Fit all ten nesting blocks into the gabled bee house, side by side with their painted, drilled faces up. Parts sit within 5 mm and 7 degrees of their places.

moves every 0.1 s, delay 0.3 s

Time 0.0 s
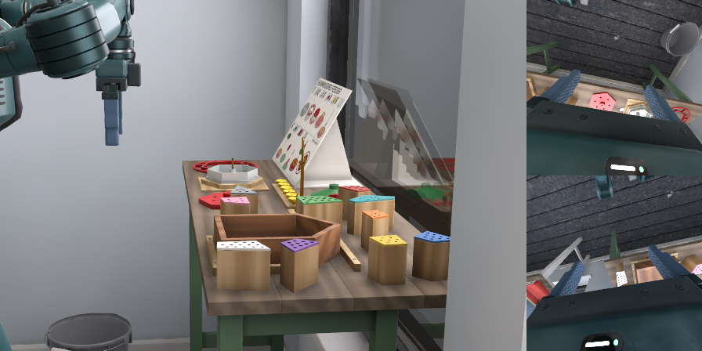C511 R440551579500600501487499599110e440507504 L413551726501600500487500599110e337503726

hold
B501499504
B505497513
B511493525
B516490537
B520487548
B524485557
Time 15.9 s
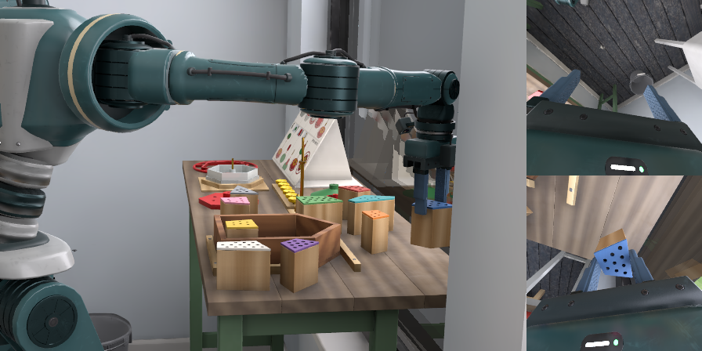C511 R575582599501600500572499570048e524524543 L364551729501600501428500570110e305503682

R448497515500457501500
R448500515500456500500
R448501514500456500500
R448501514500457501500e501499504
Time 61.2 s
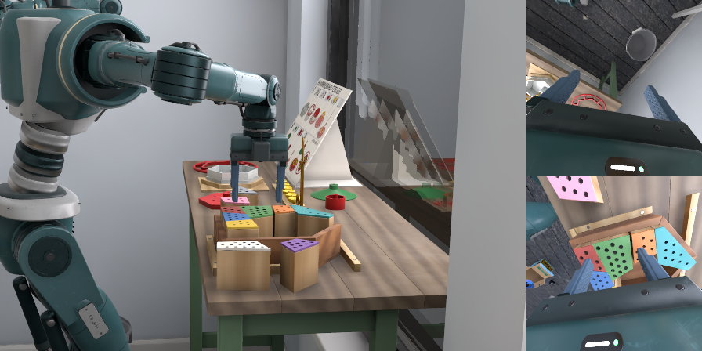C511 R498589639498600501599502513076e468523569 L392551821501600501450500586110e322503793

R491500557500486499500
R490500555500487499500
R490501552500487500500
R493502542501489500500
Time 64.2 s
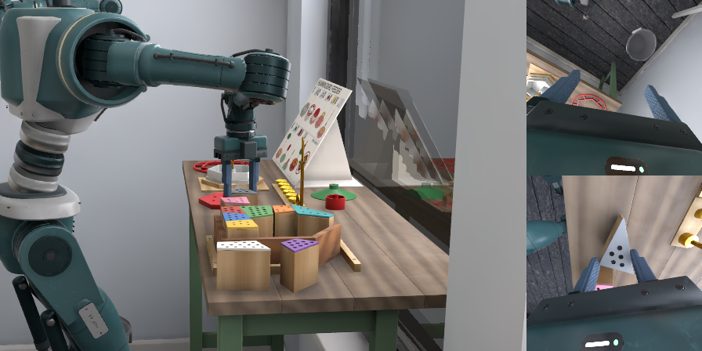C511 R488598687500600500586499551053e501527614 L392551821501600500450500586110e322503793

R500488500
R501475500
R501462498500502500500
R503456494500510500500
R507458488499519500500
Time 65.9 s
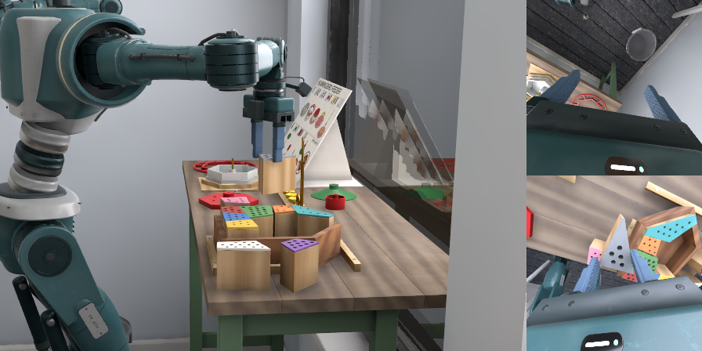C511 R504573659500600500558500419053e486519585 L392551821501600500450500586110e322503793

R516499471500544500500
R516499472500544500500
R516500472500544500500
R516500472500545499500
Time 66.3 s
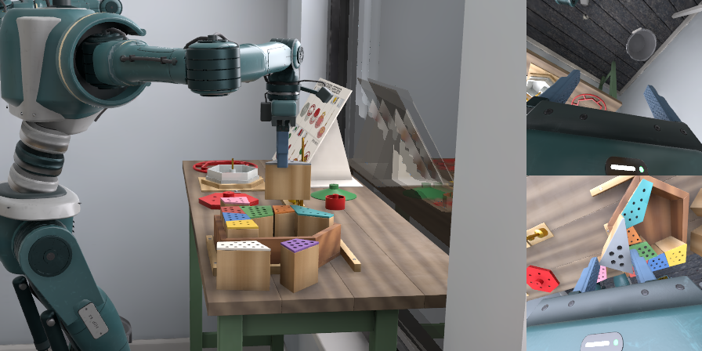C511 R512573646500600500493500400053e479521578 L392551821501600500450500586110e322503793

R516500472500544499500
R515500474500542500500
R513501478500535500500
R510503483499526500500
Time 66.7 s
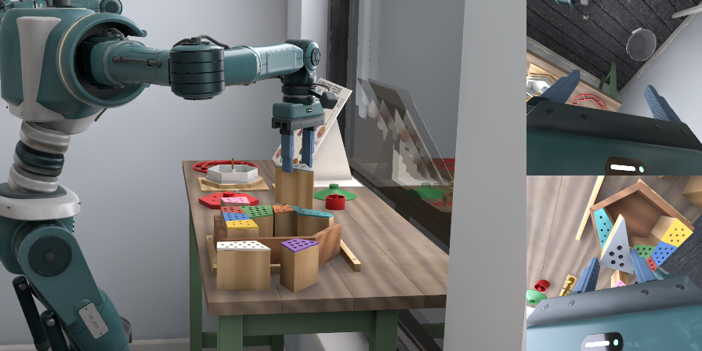C511 R519573633501600500431501428053e473522573 L392551821501600500450500586110e322503793

R505504490499515500500
R502504497500506500500
hold
hold
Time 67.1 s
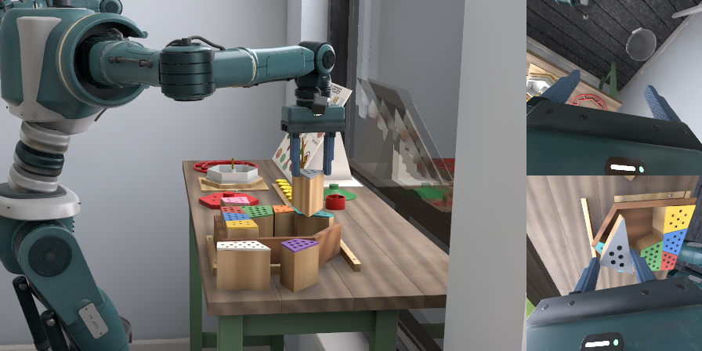C511 R525574623501600500404501474053e470522571 L392551821501600500450500586110e322503793

R500500500
R500500500500500500500
hold
R500502501
R500504501500501500500
R500506501
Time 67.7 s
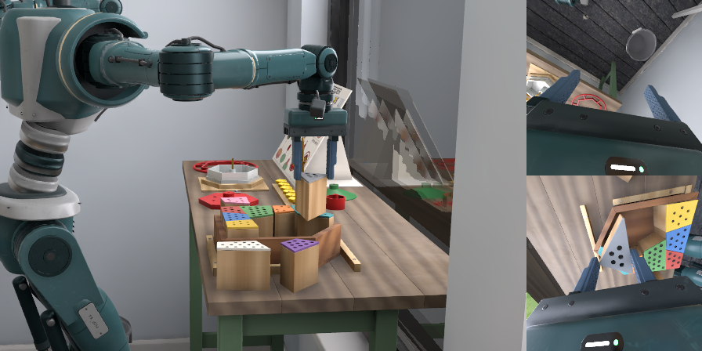C511 R525575623501600500402501479053e470522571 L392551821501600500450500586110e322503793

R500507500
R500509500
R500511500
R501516500
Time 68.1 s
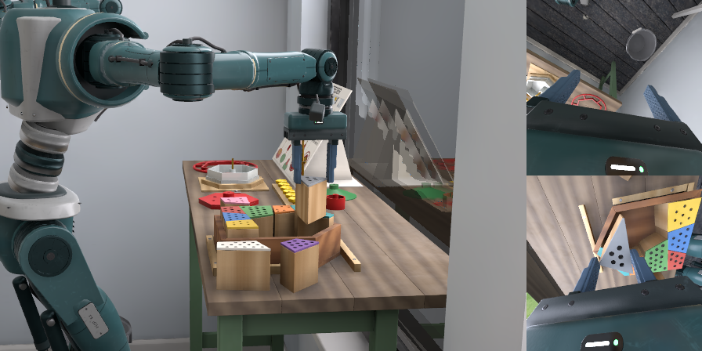C511 R525578623501600500402501480053e470522571 L392551821501600500450500586110e322503793

R501519500
R502520500500500499500
R503520500499500498500
R503516499
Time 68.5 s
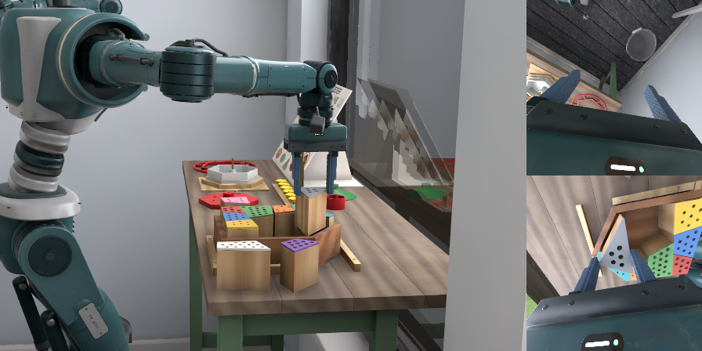C511 R526584623501600500402501480053e470522571 L392551821501600500450500586110e322503793

R502512499500500499500
R501508500
R501505500500500500510
R501502500500500500507
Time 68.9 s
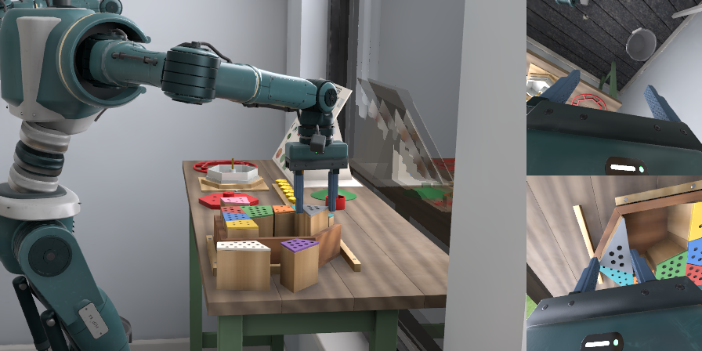C511 R527592623502600499402502480053e472523572 L392551821501600500450500586110e322503793

hold
hold
hold
hold
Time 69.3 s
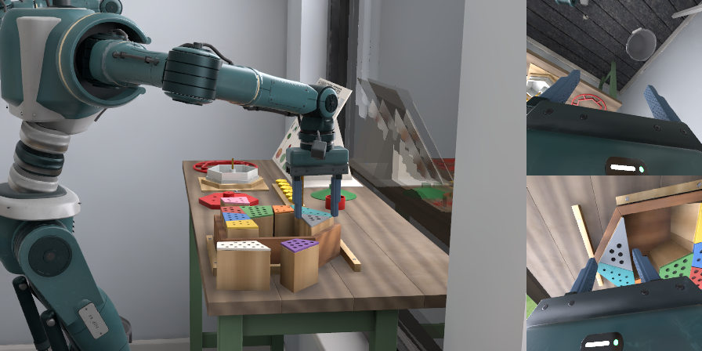C511 R527594623502600500402502480060e472523572 L392551821501600500450500586110e322503793

R498496498
R494492494500499500540
R486487484500497500540
R478484474500495500538
R470488465500493501500
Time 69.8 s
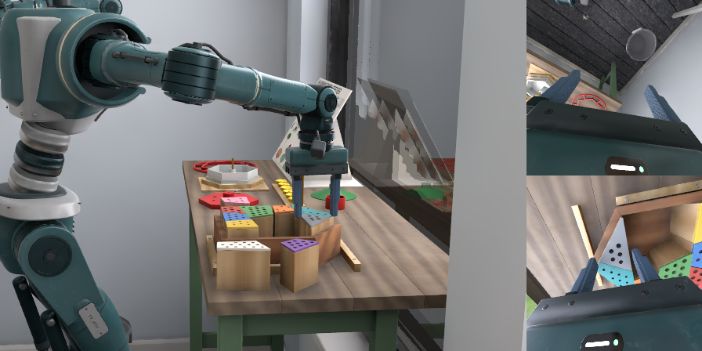C511 R527593622503600500402502480060e471523572 L392551821501600500450500586110e322503793

R465495459500492501500e451497478
R463498457500492501500e447498482
R462500457500491501500e446496487
R463500458500491501500e446494491
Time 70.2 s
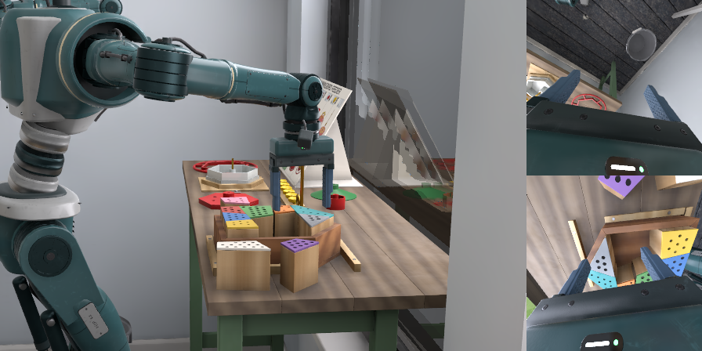C511 R518588611502600500404502473091e459521564 L392551821501600500450500586110e322503793

R465500460500492501500e450495496
R472502468500494501500e461495499
R481504478499496501500e477497501
R490505488
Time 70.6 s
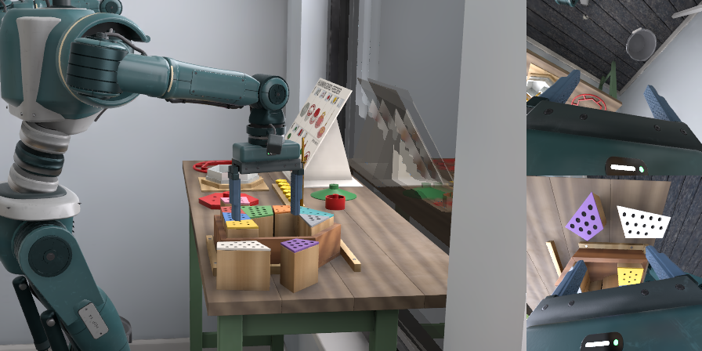C511 R501587592502600500408502460102e434520558 L392551821501600500450500586110e322503793

R496504495500499501500
hold
hold
hold
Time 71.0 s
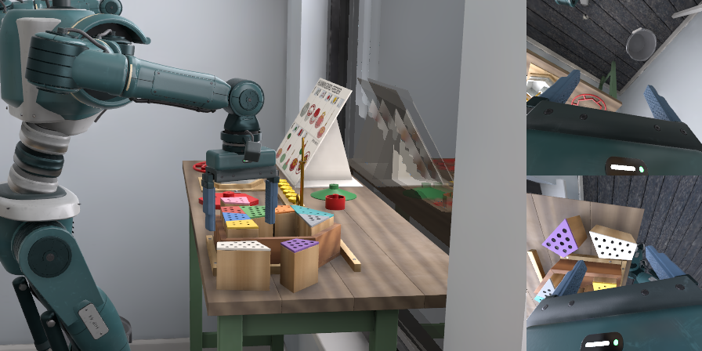C511 R492589581501600500411500454102e422518557 L392551821501600500450500586110e322503793

R500502499
R500504499
R500509499500500499500
R500514498
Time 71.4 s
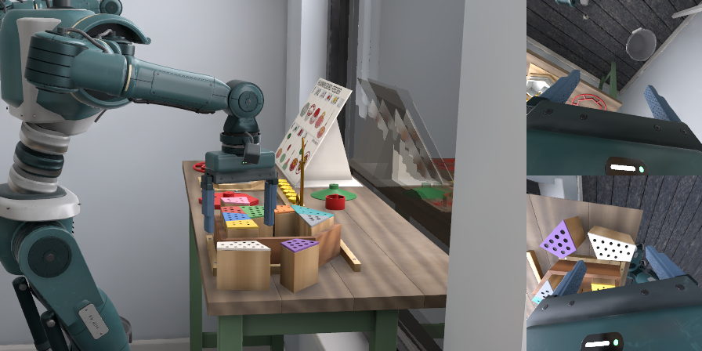C511 R492589581500600500411500453102e422518557 L392551821501600500450500586110e322503793

R500517498
R500517500
R500512500
R500506500
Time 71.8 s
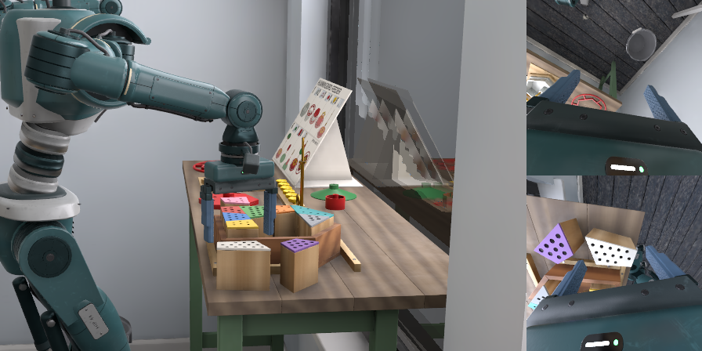C511 R492594580501600500412501453102e422518557 L392551821501600500450500586110e322503793

hold
R500501500
hold
hold
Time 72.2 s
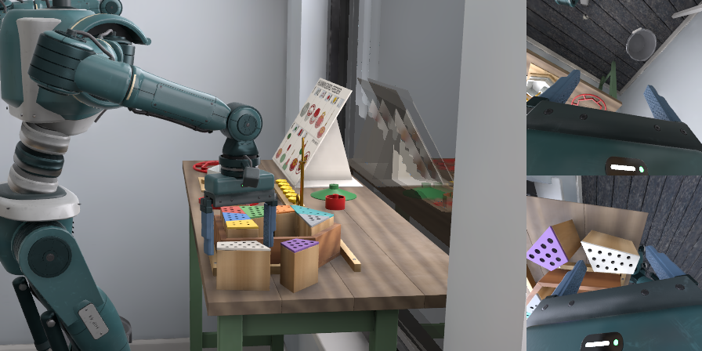C511 R492599580501600500412501453102e424518557 L392551821501600500450500586110e322503793

R500500500500500500462
hold
hold
hold
hold
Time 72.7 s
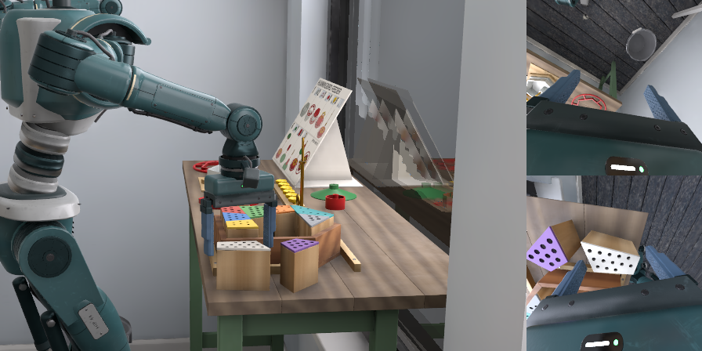C511 R492599580501600500412501453098e424518557 L392551821501600500450500586110e322503793

hold
R500499501
R500495501
R500489500e496501500
R500476500500499500500e491500500
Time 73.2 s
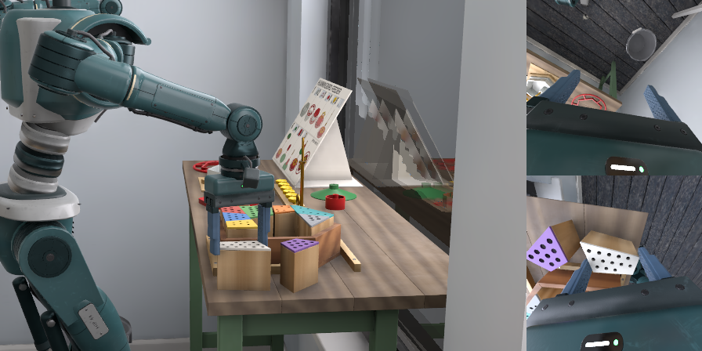C511 R492599580501600500412501453079e424518557 L392551821501600500450500586110e322503793

R500463501500498500500e492498501
R502457506500492500500e497498501
R505458512500483500500e504498500
R508469520500472500500e515500500
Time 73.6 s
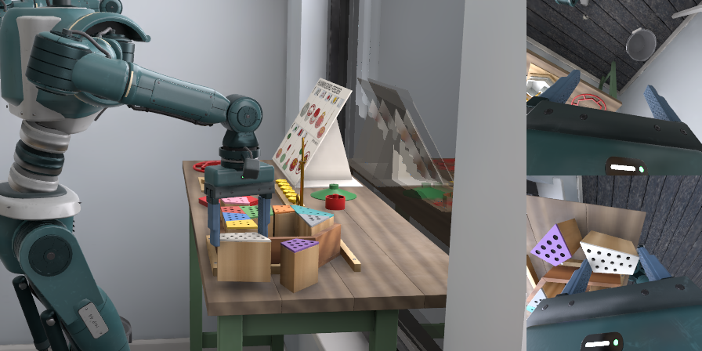C511 R492593580501600500412501453079e422518557 L392551821501600500450500586110e322502793

R511481526500463500500e521502499
R512491530499459500500e527503500
R512497531500457500500e528500501
R512500531500457500500e529503502
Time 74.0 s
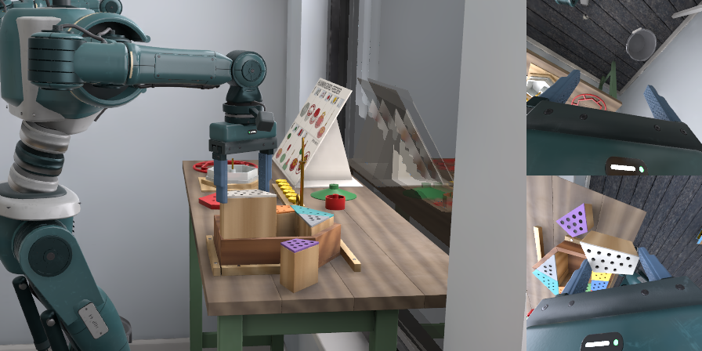C511 R494576586501600500427501432079e423517557 L392551821501600501450500586110e322503793

R512501531500457500500
R512500531500457500500
R512500529500459500500
R510502524500467500500
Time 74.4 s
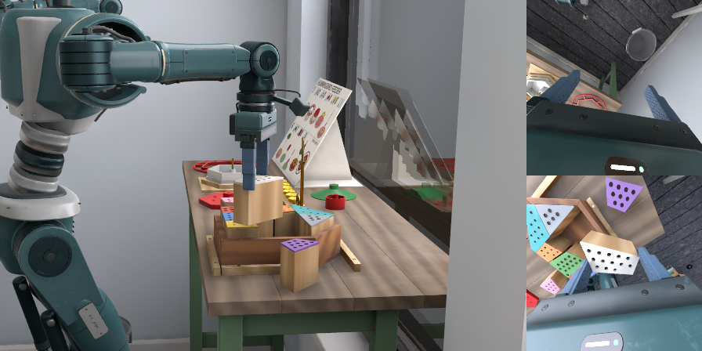C511 R499573600501600500483500401079e436519558 L392551821501600500450500586110e322503793

R507504518500476500500
R503504510500486500500
R501503504500494500500
hold
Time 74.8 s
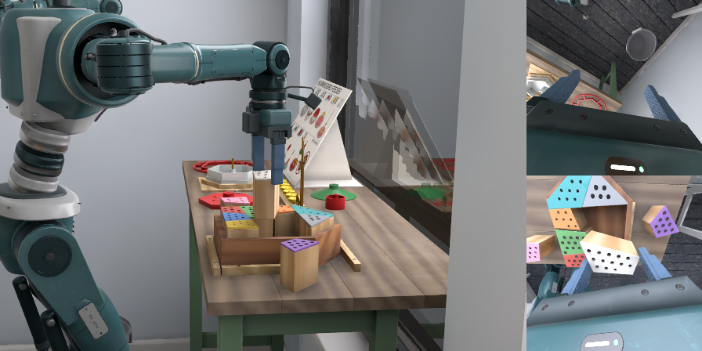C511 R504574612501600499542499409079e449519561 L392551821501600500450500586110e322503793

hold
hold
R500502499501501501500
R500505498
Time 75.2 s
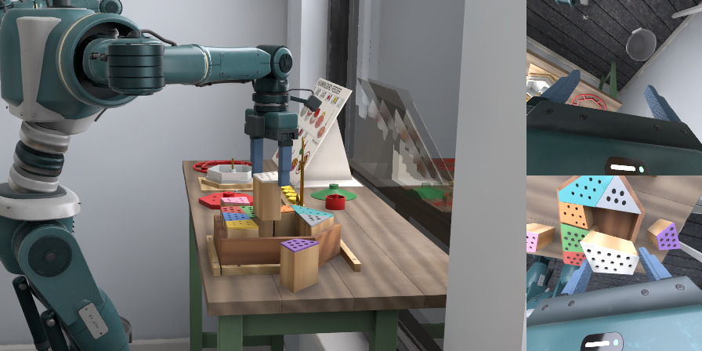C511 R505576615501600499555499416079e452519561 L392551821501600500450500586110e322503793

R500507498501500500500
R500507499
R500509500
R500511500
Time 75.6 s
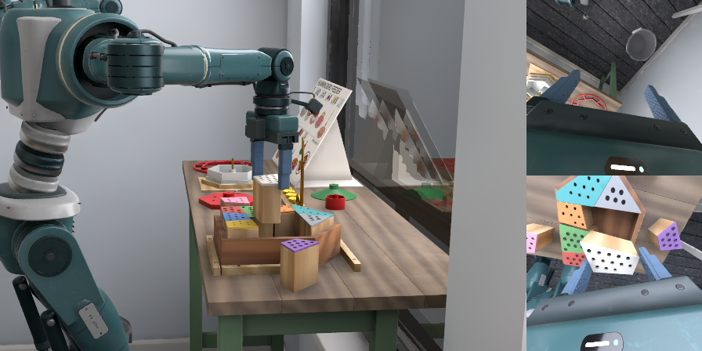C511 R505577615500600500554500416079e451519561 L392551821501600500450500586110e322503793

R500515500
R500518500
R499520500501500501500
R497519500501501502500e502503500
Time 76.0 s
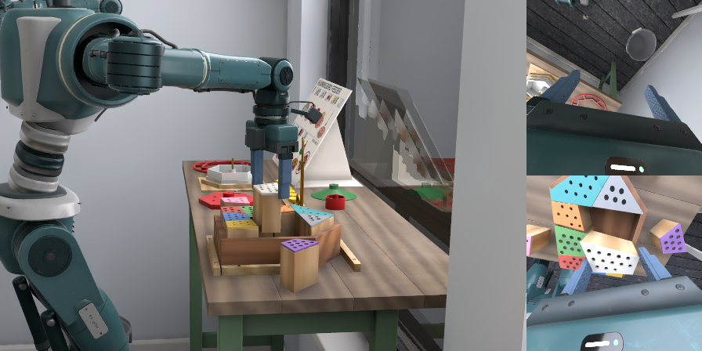C511 R505582614501600501554500416079e451519561 L392551821501600500450500586110e322503793

R497515500
R498511500500500501500
R498508500
R499505500501500501510
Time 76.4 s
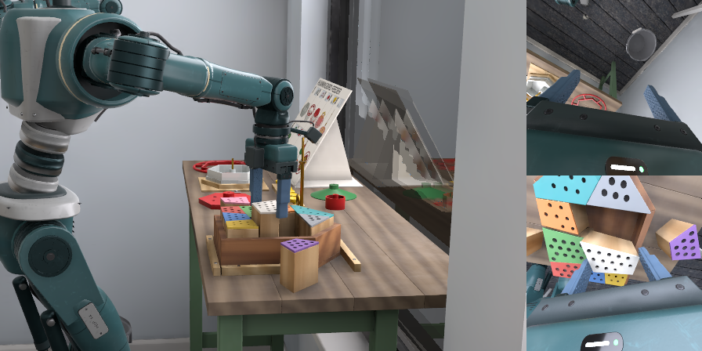C511 R504591614498600501553502415079e452519562 L392551821501600500450500586110e322503793

R499502500501500500507
hold
hold
hold
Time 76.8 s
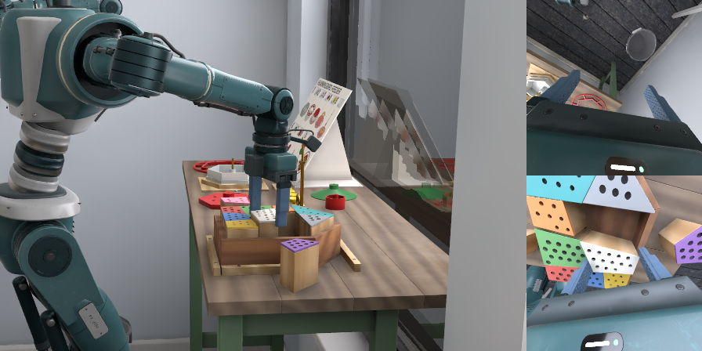C511 R504594614498600502553503416085e453519562 L392551821501600500450500586110e322503793

hold
R502496497500499500500
R505491492500498500482
R511486480500496500500
R517484467499493500500
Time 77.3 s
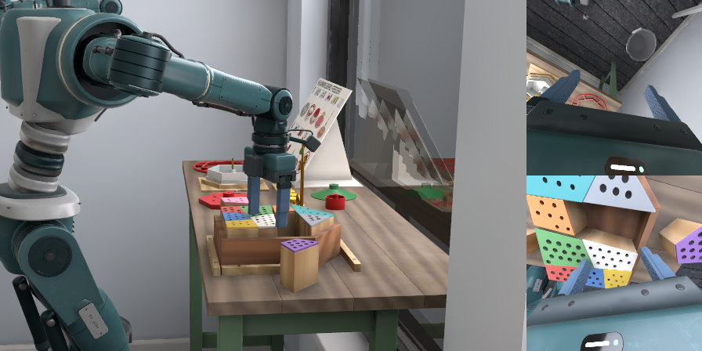C511 R504594614498600502554503416086e453519562 L392551821501600500450500586110e322503793

R522489457499491499500
R525496454499490499500e495502498
R522502460499492499500
R516504470499494499500
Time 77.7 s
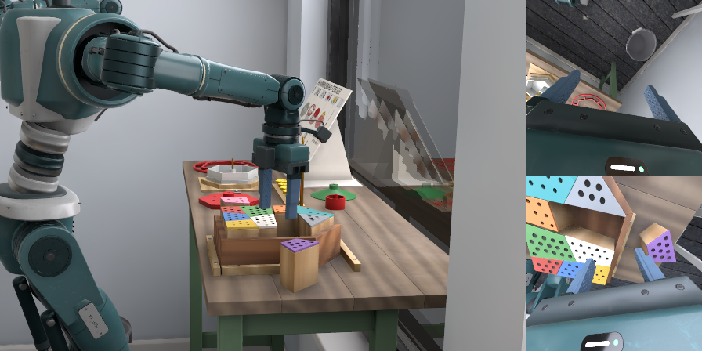C511 R510588603498600501561502420068e450519561 L392551821501600500450500586110e322503793

R508505483499496499500
R503504493
R501502498500500500500
R501501500
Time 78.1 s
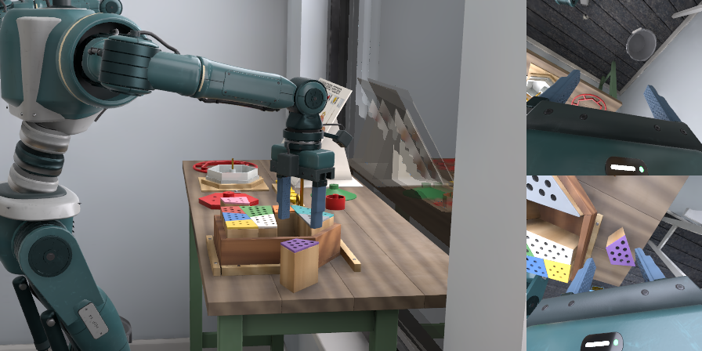C511 R518588587499600500569500428068e449519561 L392551821501600500450500586110e322503793

hold
hold
R499501500
R498503499500500499500
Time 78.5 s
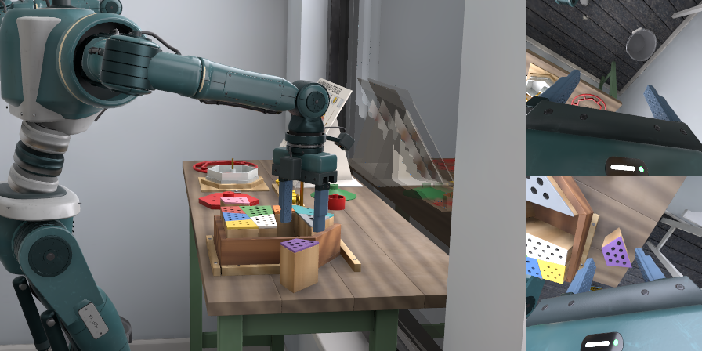C511 R519589586499600500570500428068e449519561 L392551821501600500450500586110e322503793

R498508498
R499513498500500499500
R499517499
R500517500
R500512500
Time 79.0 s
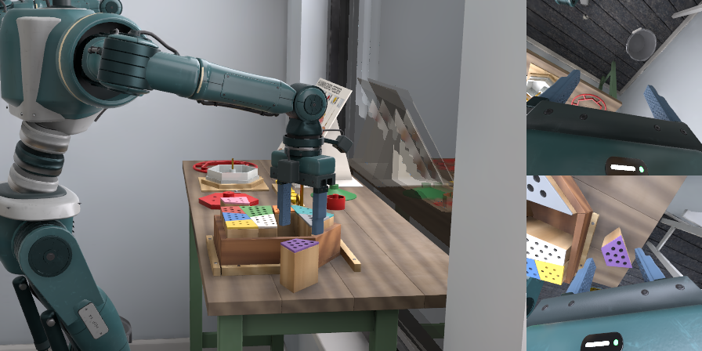C511 R518591586500600500569500428068e449519561 L392551821501600500450500586110e322503793

R500506500
R500503500
hold
hold
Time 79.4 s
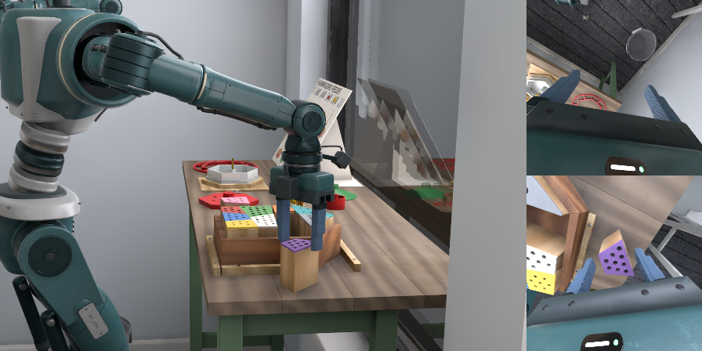C511 R518598585501600500570499428068e450519561 L392551821501600500450500586110e322503793

hold
R500499500500500500462
hold
R500500500
hold
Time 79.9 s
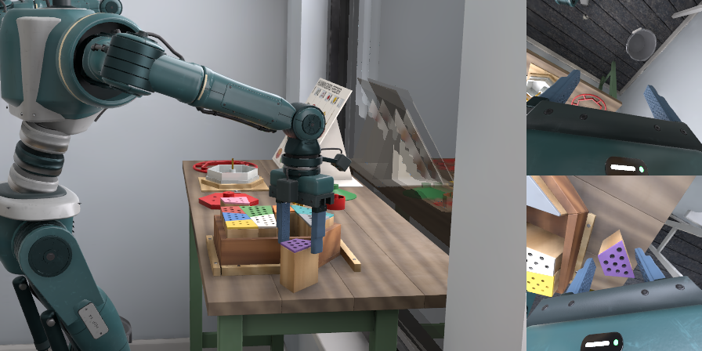C511 R518599585501600500570499428068e450519561 L392551821501600500450500586110e322503793

hold
hold
R500498500
R500493500
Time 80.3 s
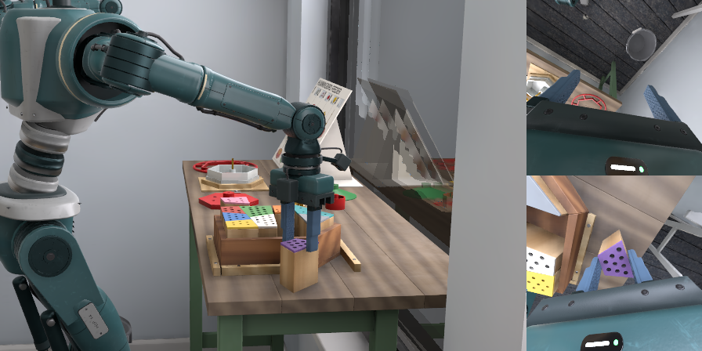C511 R518598585501600500570499428046e450519561 L392551821501600500450500586110e322503793

R500481500
R500467501500499500500e491502497
R499457507500495500500
R498453517500489500500
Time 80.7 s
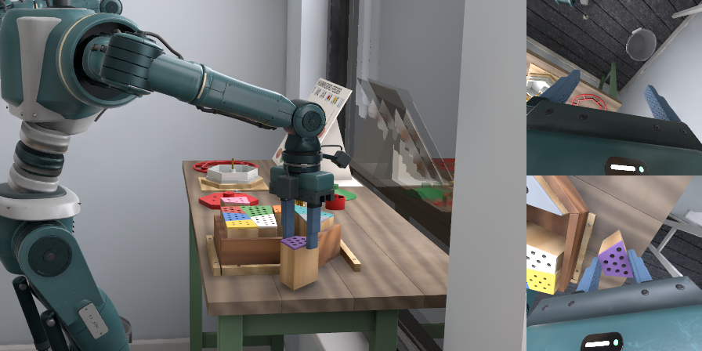C511 R518596585501600500570499428046e450519561 L392551821501600500450500586110e322503793

R496459532500481500500
R494470549500471500500
R494482559499465501500
R494492561500463501500
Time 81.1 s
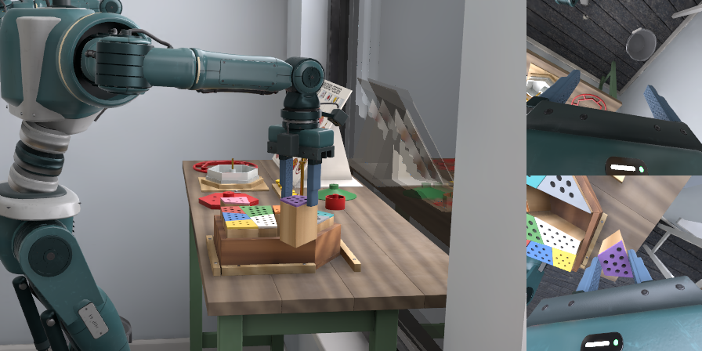C511 R517577591501600500578499437046e447519560 L392551821501600500450500586110e322503793

R494502555501467501500
R495509543500474500500
R497512529500483500500
R498511514501492500500
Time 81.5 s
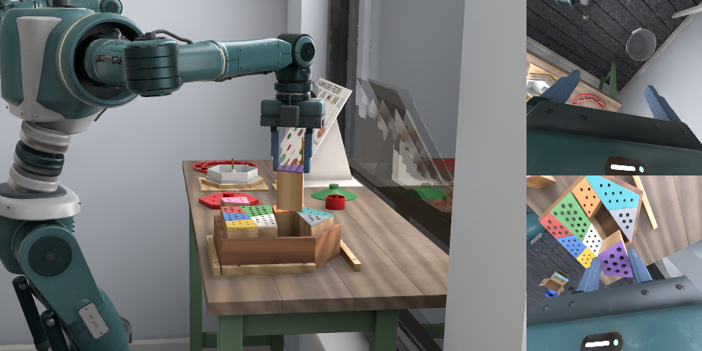C511 R514570617501600500599499485046e458520564 L392551821501600500450500586110e322503793

R499507504501497500500
hold
hold
hold
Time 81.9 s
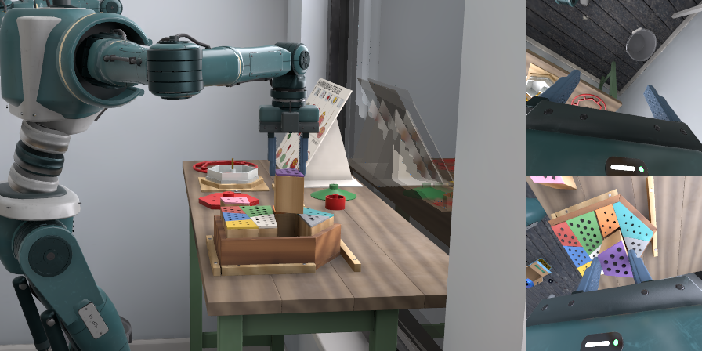C511 R513575627501600500600499507046e466521568 L392551821501600500450500586110e322503793

R501502500
R502504500500501500500
R501506500
R500507500
R500509500
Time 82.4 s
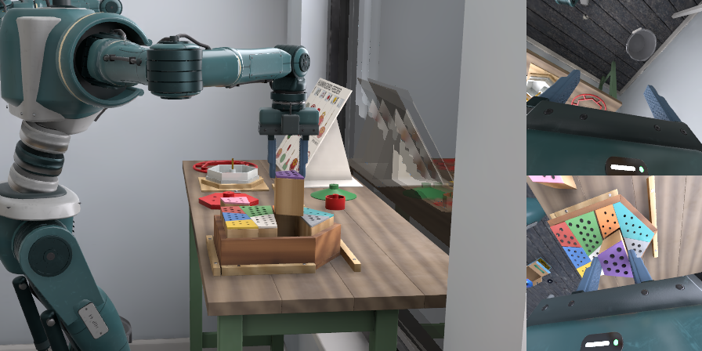C511 R513576627501600500600499507046e466521568 L392551821501600500450500586110e322503793

R500511500
R500516500
R500519501
R500520501501500499500
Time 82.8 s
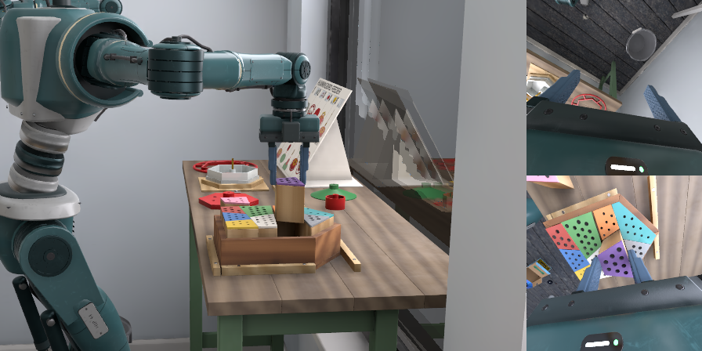C511 R513580627501600500600499507046e466521568 L392551821501600500450500586110e322503793

R501520501502500499500
R501516501502500499500
R501512501
R501508501501500499500
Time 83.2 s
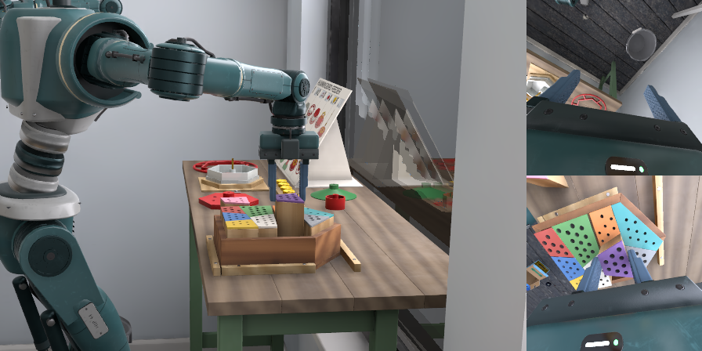C511 R513589628501600501600499507046e467522568 L392551821501600500450500586110e322503793

R501504501501500499510
R501502501501501499507
hold
hold
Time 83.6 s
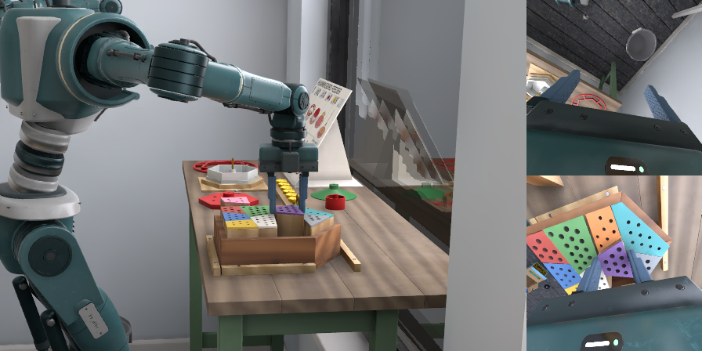C511 R513594628501600503600498507046e467522569 L392551821501600500450500586110e322503793

hold
hold
R498496503500499500500
R494491507500499500523
R487486518499499500500
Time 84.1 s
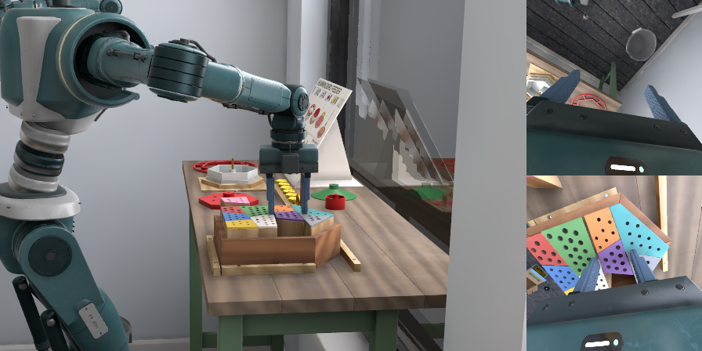C511 R514594628502600503600497506053e467522568 L392551821501600500450500586110e322503793

R480484529499498500500
R473489539499497501500
R467496546499497501500
R466499547498497501500e534507526
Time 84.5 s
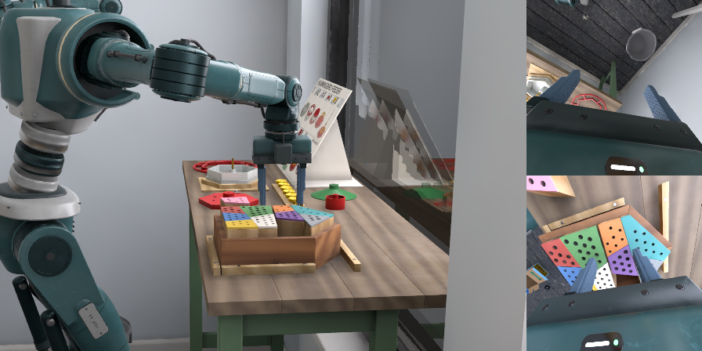C511 R509589634502600503600497508066e467522569 L392551821501600501450500586110e322503793

R468500545498497501500
R475502536499498501500
R481505526500499501500
R489504515500499501500
